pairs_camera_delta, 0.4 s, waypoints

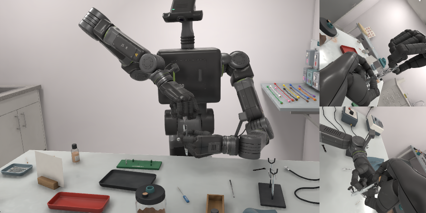R 85 48 971, 11 97 20, 76 5 -65, 8, tips 18 31 107, 18 63 108, 7 43 74, -10 40 66, -22 40 59. L 78 90 991, -71 -24 66, 70 -22 68, 0, tips 18 -35 106, 19 -55 108, 7 -45 63, -10 -43 56, -22 -42 51. Base. Camera 502, -4 -97 -24

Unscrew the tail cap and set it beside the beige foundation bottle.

R: position x=+0 y=+0 z=+1 rotation rx=+1.1 ry=+16.7 rz=+4.1 grip=+1 thumb thumb_x=+0 thumb_y=+0 thumb_z=+0 index index_x=+1 index_y=+0 index_z=+0 middle middle_x=+0 middle_y=+0 middle_z=+0 ring ring_x=+0 ring_y=+0 ring_z=+0 little little_x=+0 little_y=-1 little_z=+1 | L: position x=+1 y=+0 z=+0 rotation rx=+0.0 ry=+0.0 rz=-0.1 thumb thumb_x=+3 thumb_y=-19 thumb_z=-10 index index_x=+5 index_y=+21 index_z=-19 middle middle_x=+0 middle_y=+0 middle_z=+0 ring ring_x=+0 ring_y=+1 ring_z=+1 little little_x=+1 little_y=+0 little_z=+0
